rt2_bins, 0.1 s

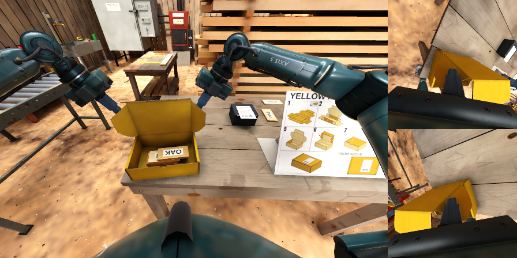R 517 -60 200, 5 47 -88, -9 -87 -48, 0. L 505 217 206, 8 -46 -89, 14 -87 46, 0. Base. Camera 113 -7 450, 75 -6 -66, -9 -100 0

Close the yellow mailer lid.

0 127 132 128 128 128 128 255 127 123 128 128 128 128 254 128 128 128
